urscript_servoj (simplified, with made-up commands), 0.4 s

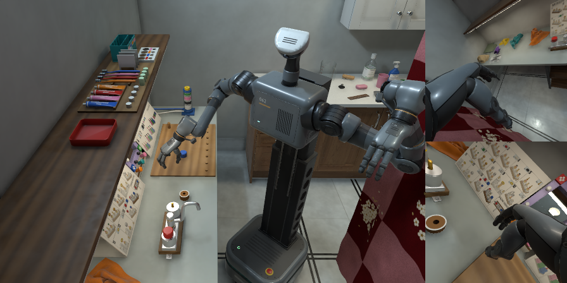R joints -35 55 -3 131 14 -56 57, 397 -399 122, 2 1 -100, 94 -35 1, 54, tips 17 11 123, 27 82 125, 6 82 124, -13 40 67. L joints -24 67 89 135 107 -114 23, 266 441 545, 0 0 -100, -100 0 0, 96, tips 17 13 122, 29 -106 123, 6 -107 125, -18 -107 121. Torso joints 775. Base. Camera 1124 593 1158, -58 -56 -60, -69 72 0
right: servoj([-0.6096, 0.9608, -0.0506, 2.2828, 0.2373, -0.9746, 0.9882])
right: rq_move(112)
right: set_thumb([0.017, 0.011, 0.123])
right: set_index([0.027, 0.082, 0.125])
right: set_middle([0.006, 0.082, 0.124])
right: set_ring([-0.013, 0.040, 0.067])
left: servoj([-0.4225, 1.1774, 1.5468, 2.3619, 1.8673, -1.9919, 0.4091])
left: rq_move(0)
left: set_thumb([0.017, 0.013, 0.122])
left: set_index([0.029, -0.106, 0.123])
left: set_middle([0.006, -0.107, 0.125])
left: set_ring([-0.018, -0.107, 0.121])
set_torso([0.775])
set_base([0.000, 0.000, 0.0000])

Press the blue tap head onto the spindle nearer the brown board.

right: servoj([-0.8974, 0.8588, 0.0971, 2.2570, 0.1838, -0.7906, 0.9765])
right: set_index([0.027, 0.081, 0.125])
right: set_ring([-0.013, 0.040, 0.066])
set_base([0.000, 0.000, -0.0001])
